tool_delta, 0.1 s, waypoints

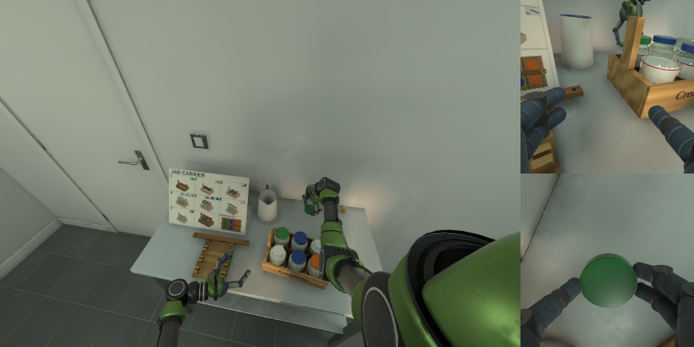R 268 816 652, 1 100 1, 47 0 -88, 51, tips 0 -34 145, 12 34 147, -12 34 146. L -92 796 344, 63 21 75, 76 0 -65, 85, tips 0 52 145, 12 -51 147, -12 -50 146. Base. Head -20 41. Camera 878, 0 66 75, 100 0 0

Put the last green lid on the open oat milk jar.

R447529456500502469486t500511498i500491498m500491498 L500500499501500500501t500500500i500499500m500500500 B500500500
